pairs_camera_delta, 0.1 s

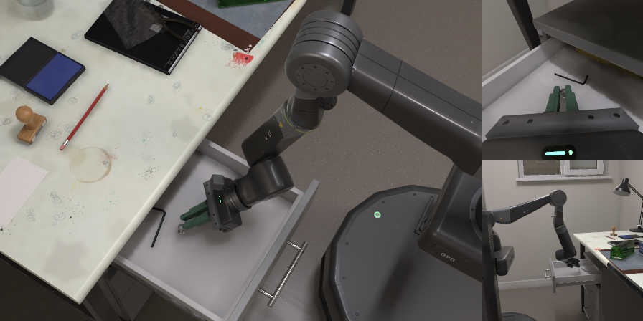R -118 134 1267, -82 42 39, -23 -86 45, 10. Camera 1243, 5 -47 -88

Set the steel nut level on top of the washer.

position x=-10 y=+3 z=+1 rotation rx=+0.0 ry=+0.0 rz=+0.0 grip=-3
